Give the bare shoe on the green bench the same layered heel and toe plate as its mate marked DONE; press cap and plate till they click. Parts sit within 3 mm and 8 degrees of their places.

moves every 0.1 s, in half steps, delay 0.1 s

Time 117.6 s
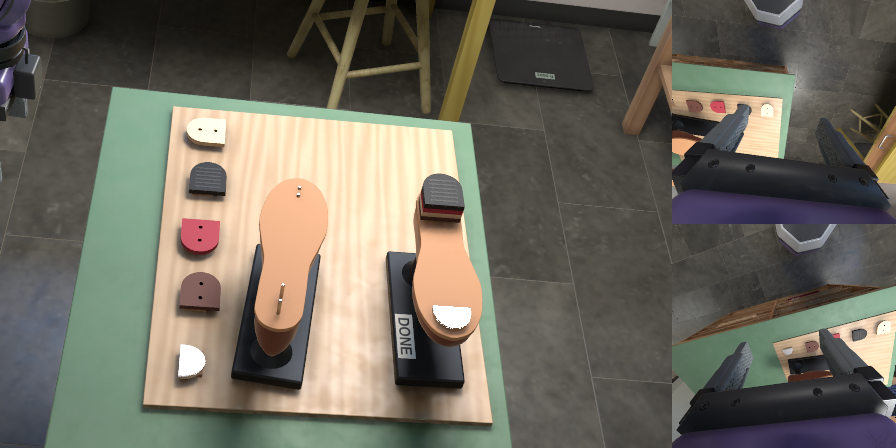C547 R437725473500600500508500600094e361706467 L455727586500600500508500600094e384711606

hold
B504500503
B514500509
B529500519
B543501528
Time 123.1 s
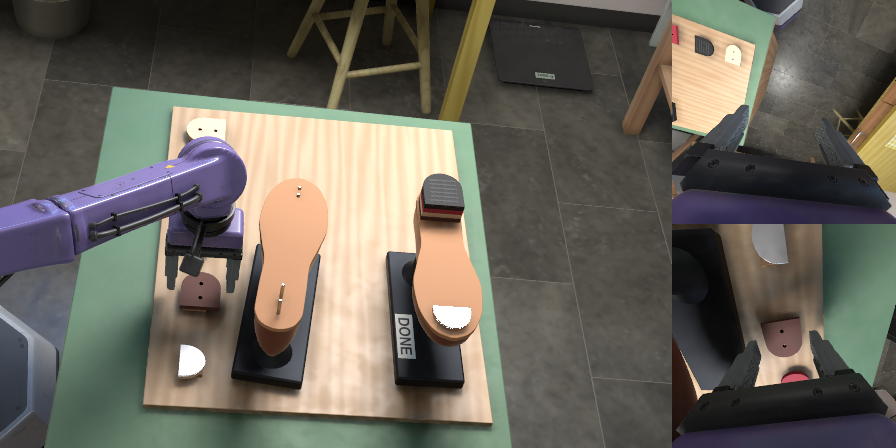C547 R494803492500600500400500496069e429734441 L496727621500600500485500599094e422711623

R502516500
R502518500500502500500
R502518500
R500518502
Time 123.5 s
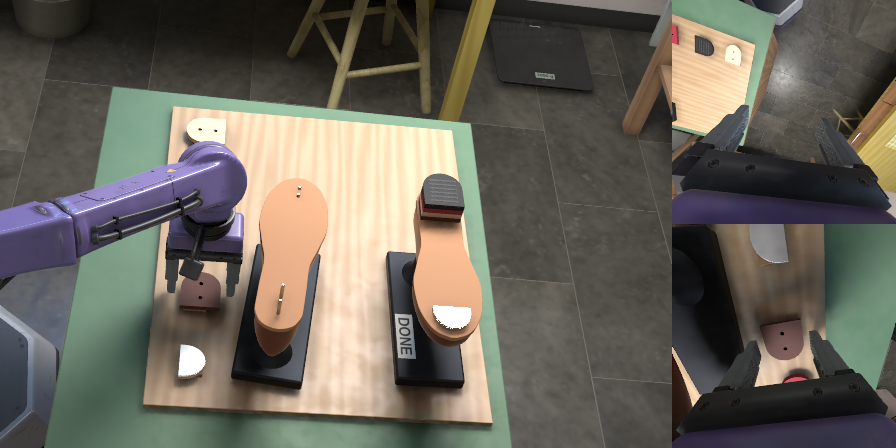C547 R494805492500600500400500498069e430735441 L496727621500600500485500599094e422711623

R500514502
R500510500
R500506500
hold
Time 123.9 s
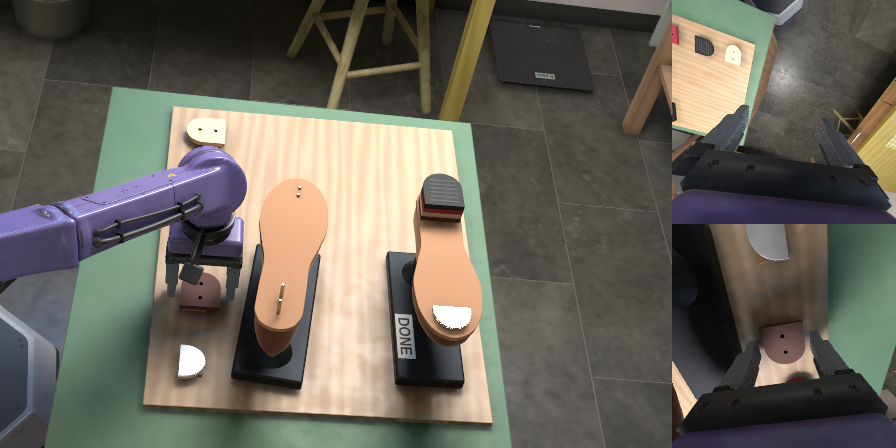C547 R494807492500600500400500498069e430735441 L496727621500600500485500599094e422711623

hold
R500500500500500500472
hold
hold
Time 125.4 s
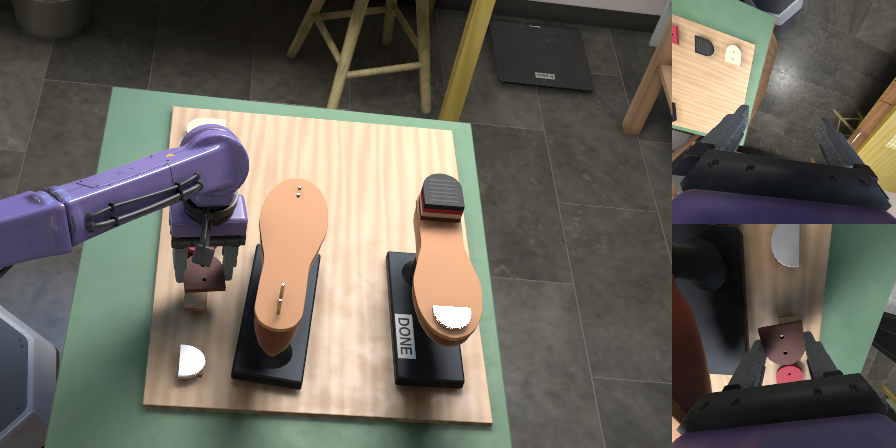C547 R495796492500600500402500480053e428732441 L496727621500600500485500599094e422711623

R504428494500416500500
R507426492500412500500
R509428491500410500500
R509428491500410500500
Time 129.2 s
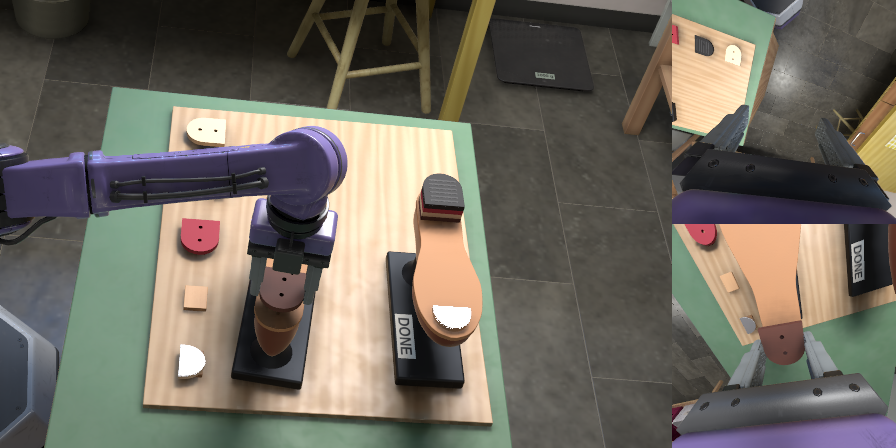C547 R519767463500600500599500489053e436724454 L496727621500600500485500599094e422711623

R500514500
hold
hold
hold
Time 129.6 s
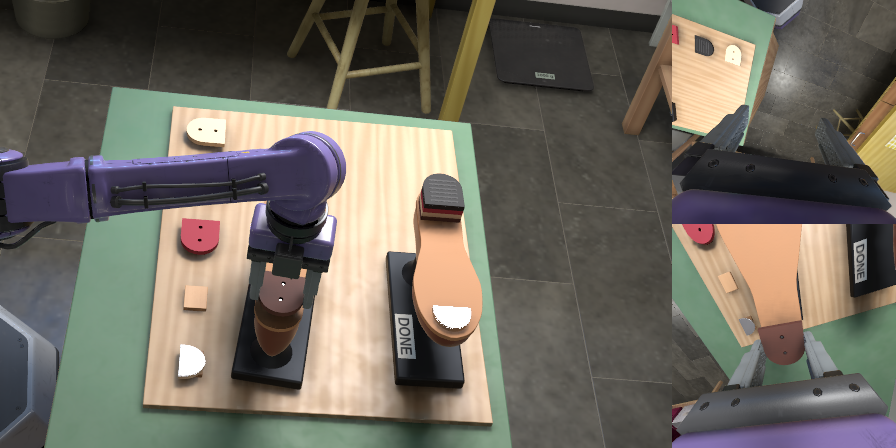C547 R519769463500600500599500489053e436725454 L496727621500600500485500599094e422711623

hold
R498506500
R498512500
R500516500
R500518500
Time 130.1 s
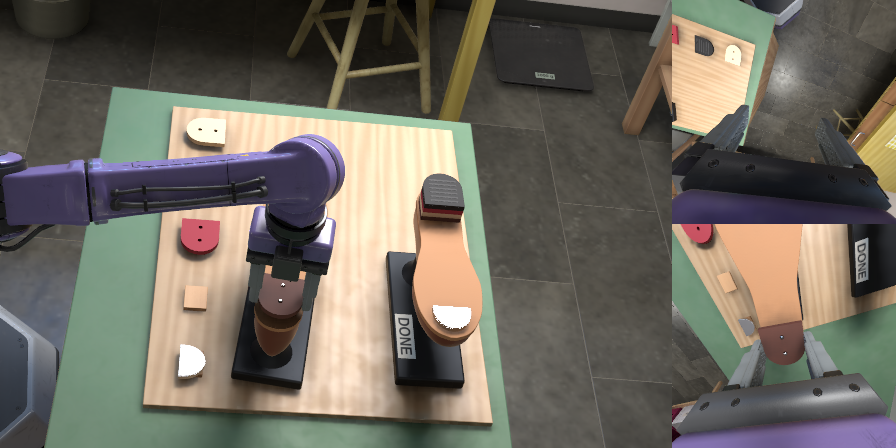C547 R519770463500600500599500489053e436725453 L496727621500600500485500599094e422711623

R500520502
R500520502
R500516500
R500510500500500500514
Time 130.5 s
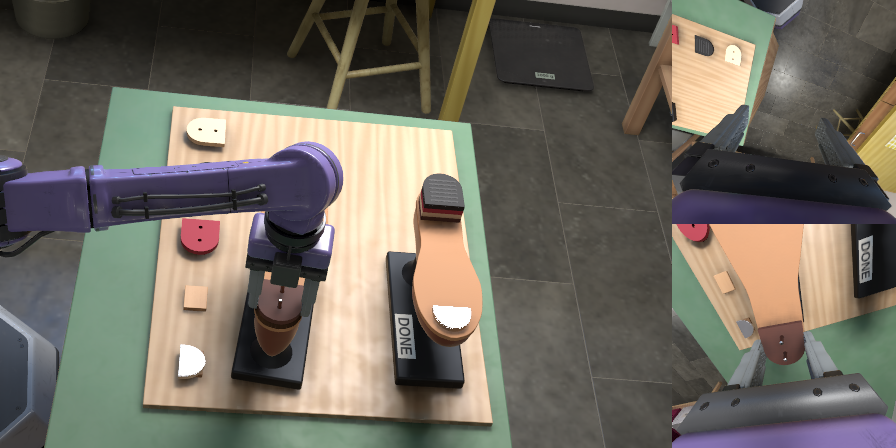C547 R519773463500600500599500489053e436726452 L496727621500600500485500599094e422711623

hold
hold
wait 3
R498490500
R498478502500502500500
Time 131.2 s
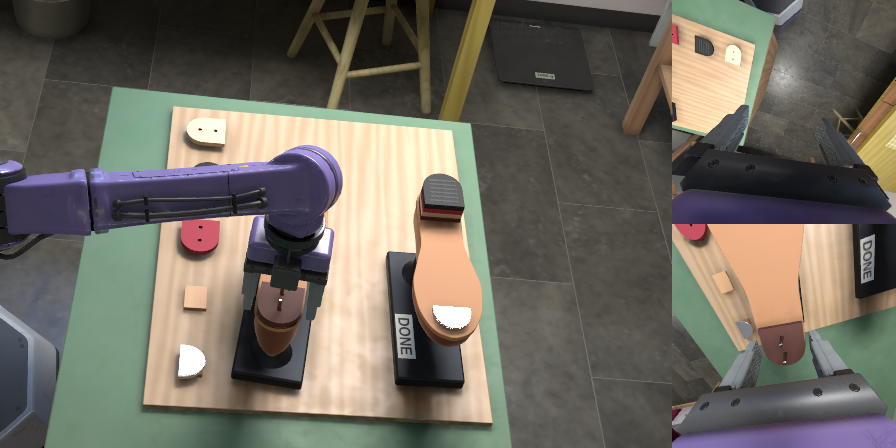C547 R519774463500600500599500489067e436727452 L496727621500600500485500599094e422711623

R497456510500508500500
R494438524500516500500
R488428549500526500500
R478430578500534500500
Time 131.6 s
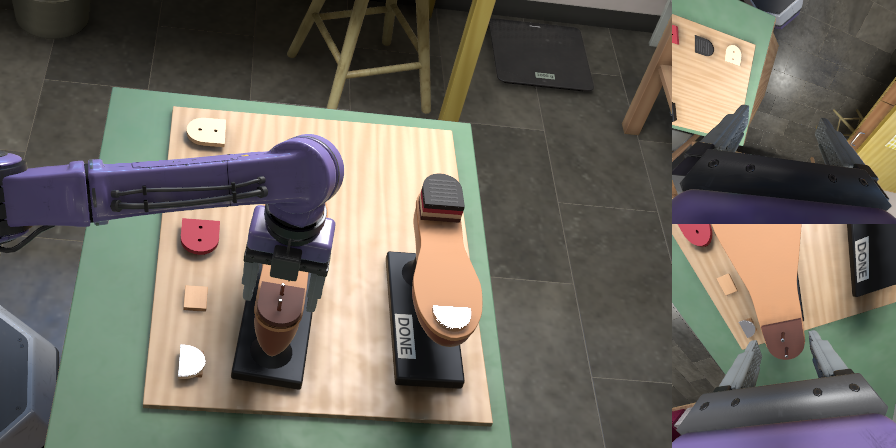C547 R519769464500600500599500486067e436725453 L496727621500600500485500599094e422711623

R470446606500538500500
R464468626500540500500e490468527
R463490638500542500500e494474526
R463508642500542500500e500480526
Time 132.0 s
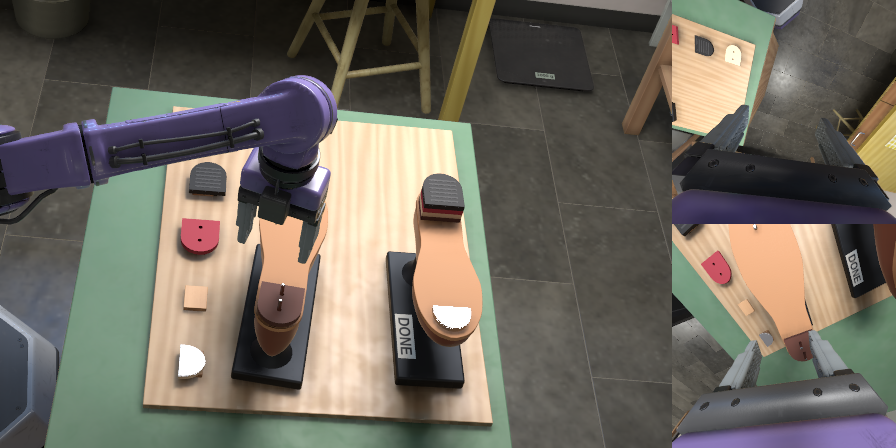C547 R515760478500600500594500467067e435719458 L496727621500600500485500599094e422711623

R463522644502542500500e506488525
R463532642502542500500
R461540639502542500500
R461546637502542500500
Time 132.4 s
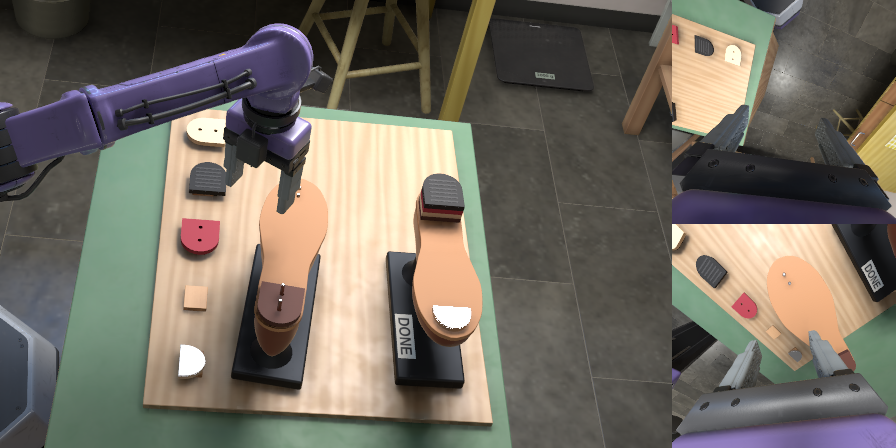C547 R509762500500600500585500447067e435717462 L496727621500600500485500599094e422711623

R463550638502540500500
R463554636502540500500
R463558634502542500500
R466564632500542500500
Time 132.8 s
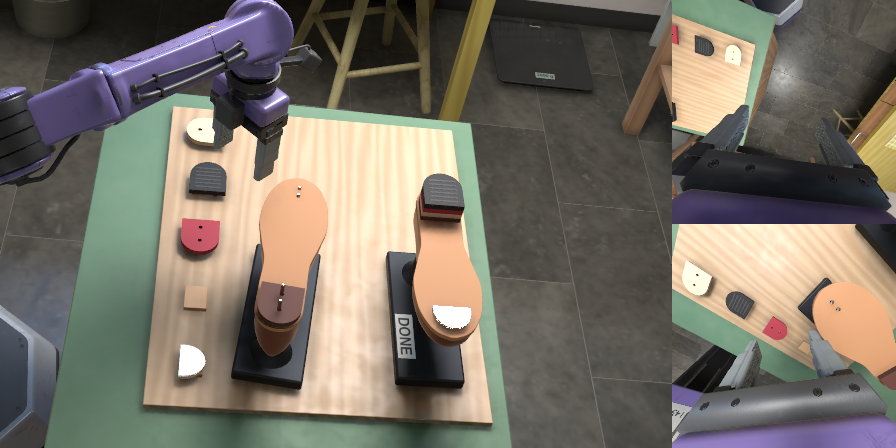C547 R504768519500600500572500431067e439716468 L496727621500600500485500599094e422711623

R466566632500542500500
R466570630502542500500
R466574628502542500500
R468578624502542498500e532518583
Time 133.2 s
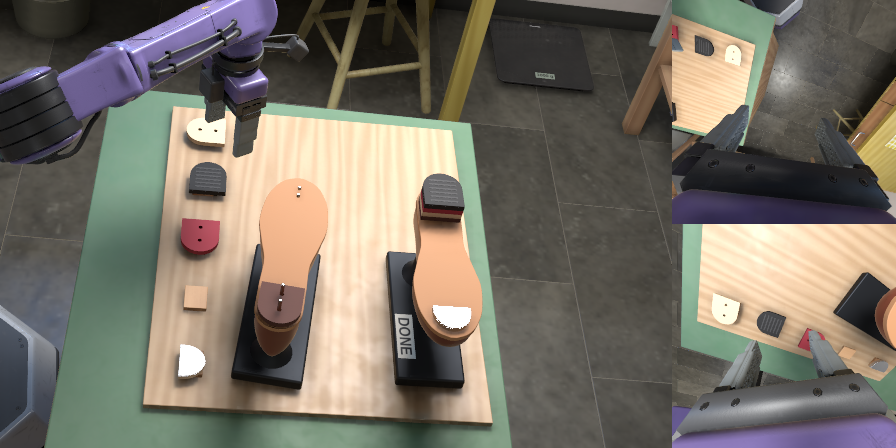C547 R498779543500600499553499415067e445718479 L496727621500600500485500599094e422711623

R469578618502540498500
R472578606502540500500
R477572588502542500500
R483564569502542500500
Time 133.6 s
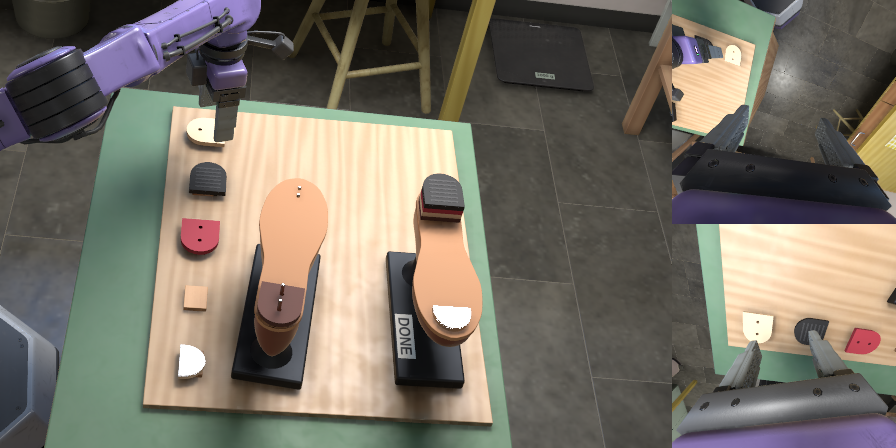C547 R494790559500600499535499406067e450721492 L496727621500600500485500599094e422711623

R490550547502542498500
R494538528502538498500
R497524514500530498500
R498516506500518500500
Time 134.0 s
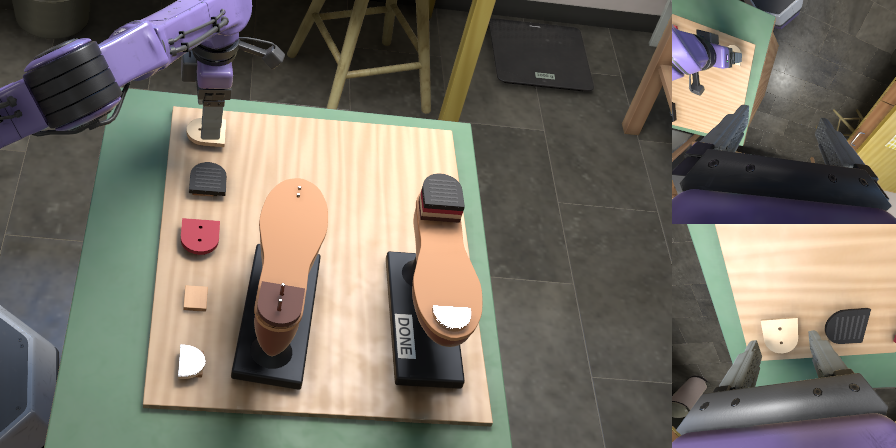C547 R491800570500600500510500401067e452724499 L496727621500600500485500599094e422711623

R500508504500510500500
R500504502
hold
hold
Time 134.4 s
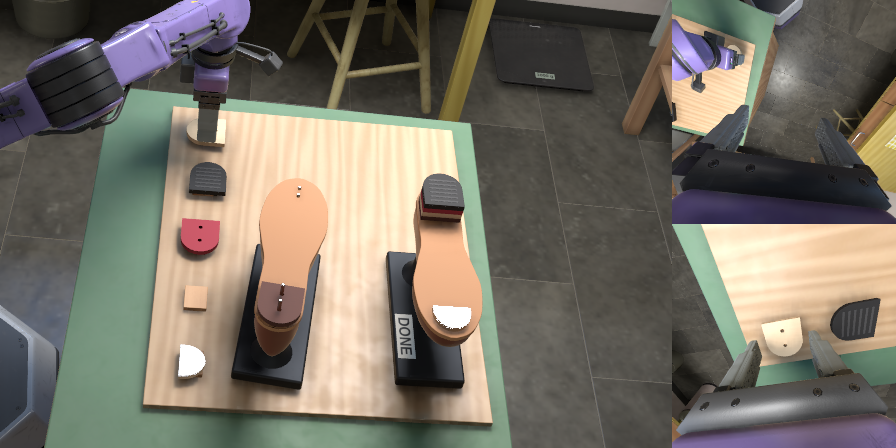C547 R491802571500600500502500400067e453725500 L496727621500600500485500599094e422711623

hold
R500504498
R500510500
R498516500
R498520500
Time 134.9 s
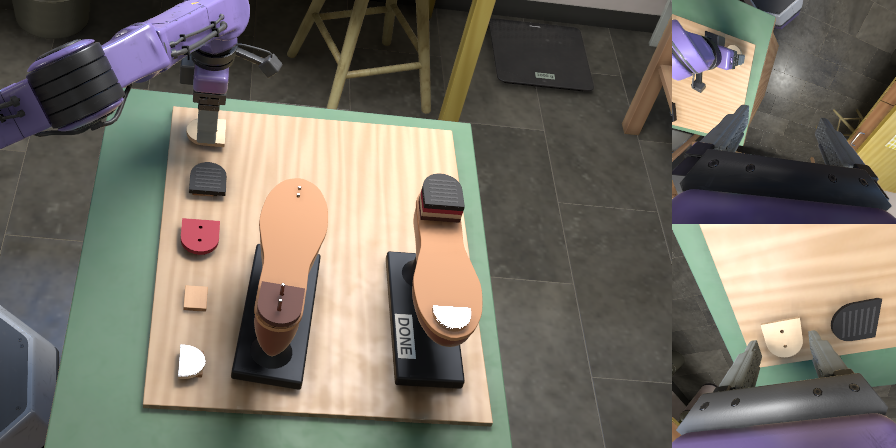C547 R491803571500600500501500400067e453725500 L496727621500600500485500599094e422711623

R498520500
R498520500
R500516500
R500512500
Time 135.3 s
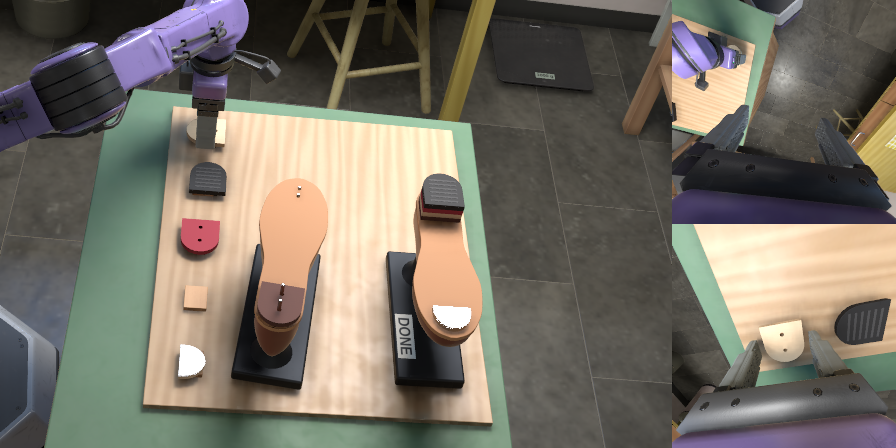C547 R491806571500600500502500400067e454726500 L496727621500600500485500599094e422711623

hold
hold
hold
R500500500500500500474
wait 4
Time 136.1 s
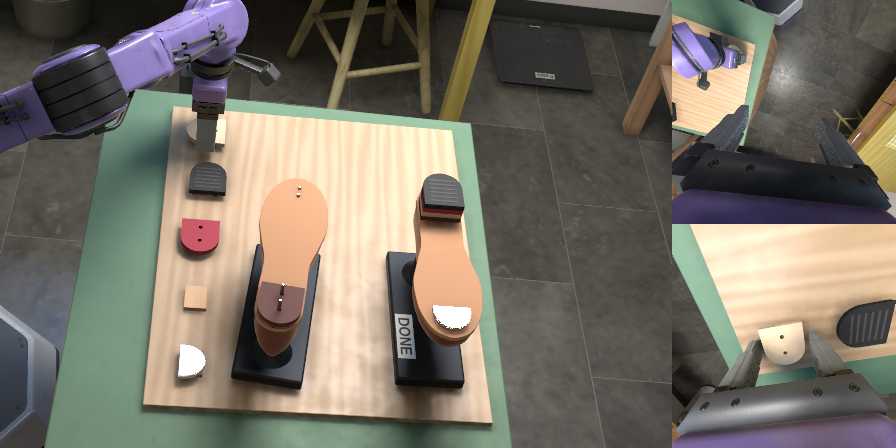C547 R491808571500600500502500400067e454727500 L496727621500600500485500599094e422711623

hold
hold
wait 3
R500490498
R500478496500498500500
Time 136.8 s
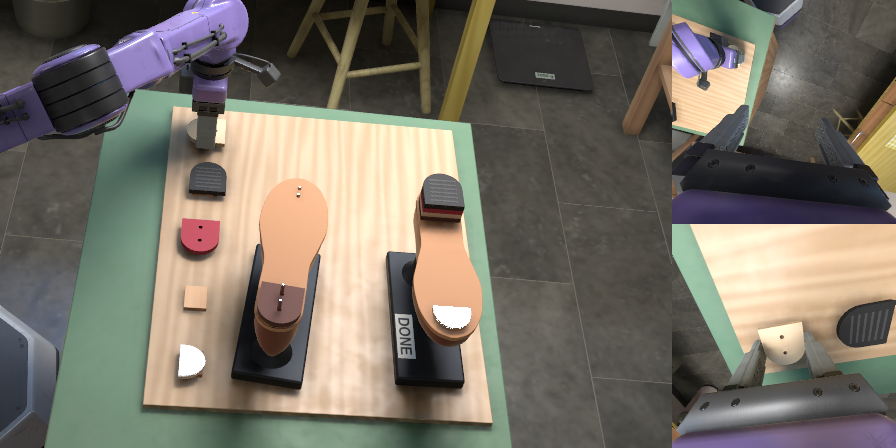C547 R491808571500600500502500400053e454727500 L496727621500600500485500599094e422711623

R503456488500492500500
R506438474500484500500
R512422453500474500500
R517414431500466500500
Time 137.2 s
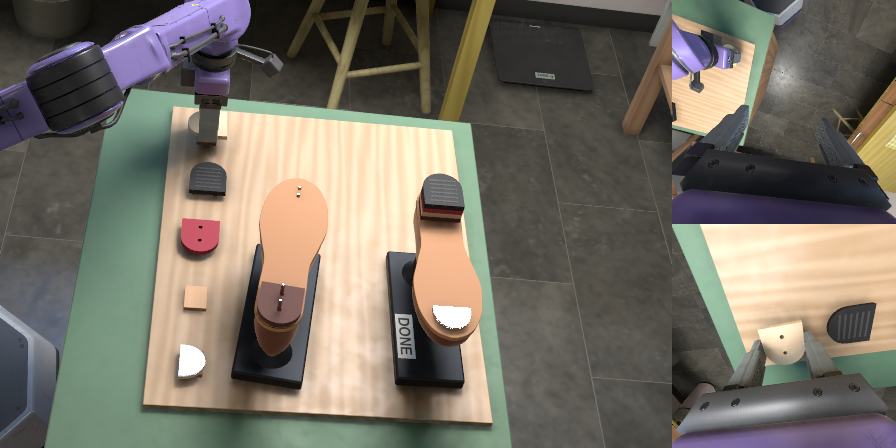C547 R491801569500600500506500400053e453725498 L496727621500600500485500599094e422711623

R523412410500462500500
R526414396500460502500
R529420386500458502500e466472423
R532424380498458500500
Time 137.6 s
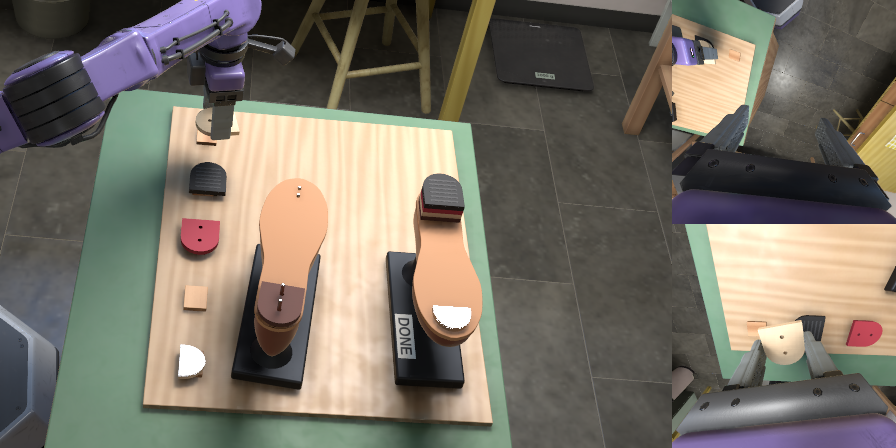C547 R495787555500600501527501404053e449720488 L496727621500600500485500599094e422711623

R532430376498458500500
R532434374498458500500
R532440370498458500500
R534444370498458500500
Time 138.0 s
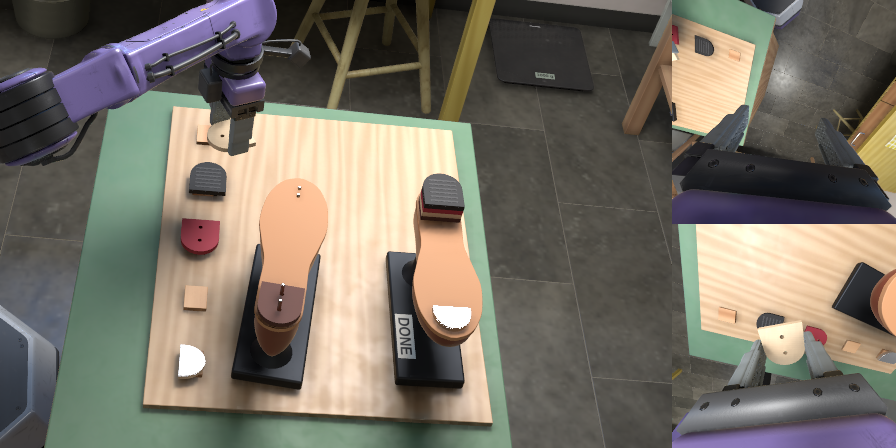C547 R500776536500600501548500412053e443717476 L496727621500600500485500599094e422711623

R534448368498460500500
R535450366498460500500
R535452366500460502500
R537456364500458502500
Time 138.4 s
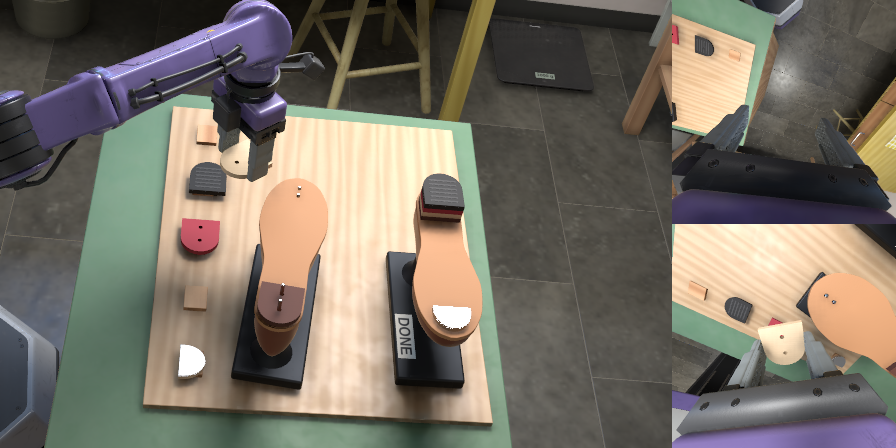C547 R505768516501600500566500425053e438717466 L496727621500600500485500599094e422711623

R537460364498458500500
R537466362498458500500
R537472360498458500500
R537480360498458500500
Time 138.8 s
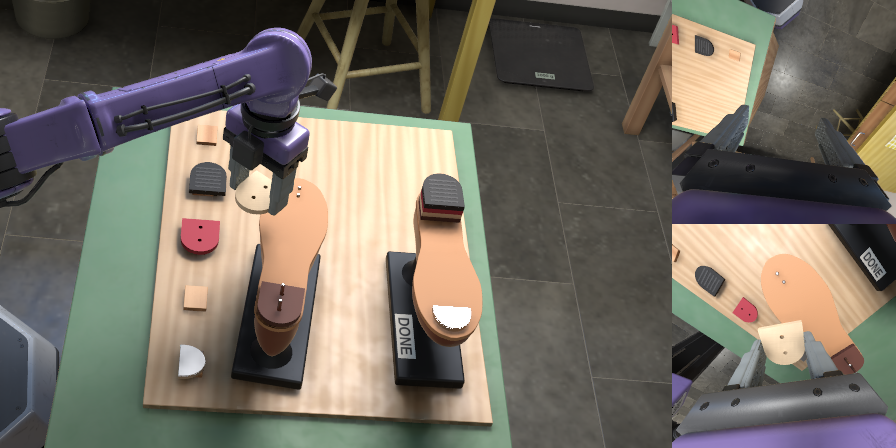C547 R510761495500600501582500442053e435717460 L496727621500600500485500599094e422711623

R537490364498458500500
R534500372498460500500
R529514392498460500500
R523524412498460500500
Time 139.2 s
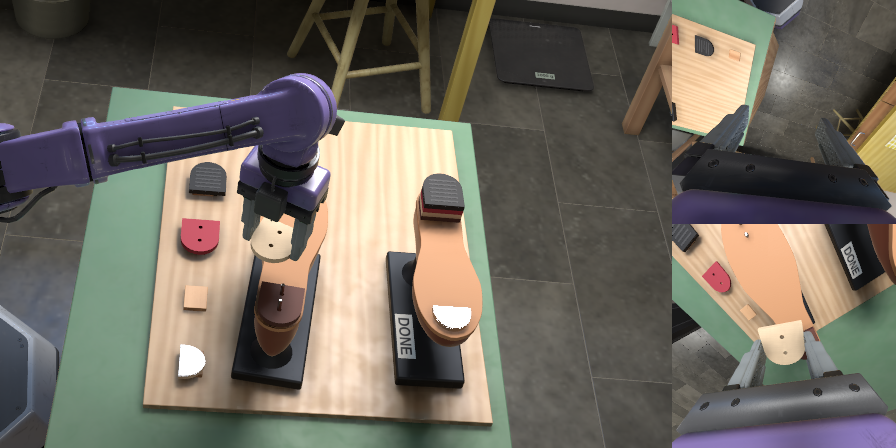C547 R516760474500600501592500462053e435719457 L496727621500600500485500599094e422711623

R515526437500460500500
R511522461500462500500
R506516478500470500500
R503512490498480500500
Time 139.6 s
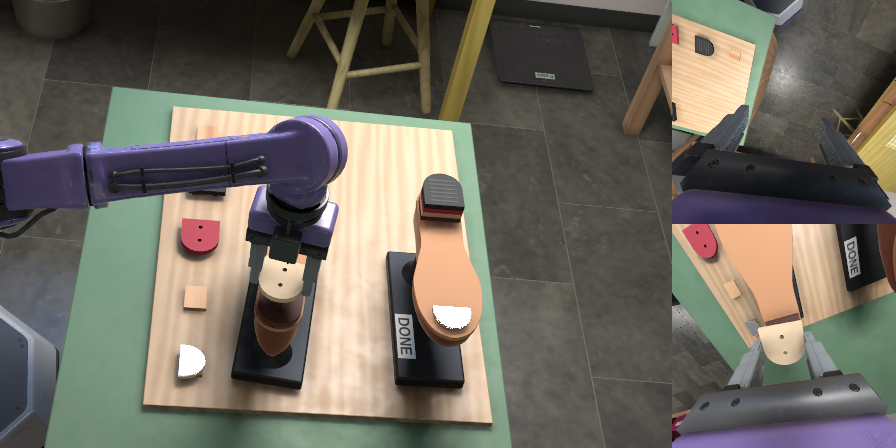C547 R518763464500600501598500480053e436722456 L496727621500600500485500599094e422711623

hold
R500502498
hold
hold
hold
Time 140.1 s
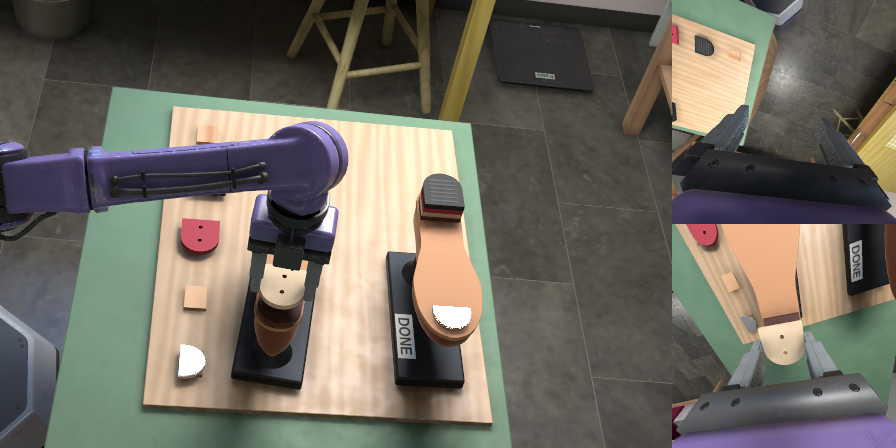C547 R519765463500600500599500489053e436723455 L496727621500600500485500599094e422711623

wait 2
R500504502
R500508502
R500512502
R500512500
R500512500
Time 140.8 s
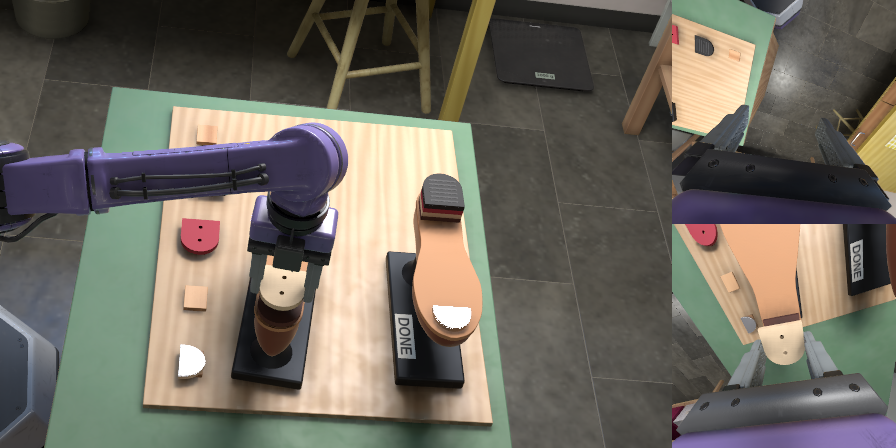C547 R519766463500600500599500489053e436723455 L496727621500600500485500599094e422711623

R500512500
R498514500
R498514500
hold
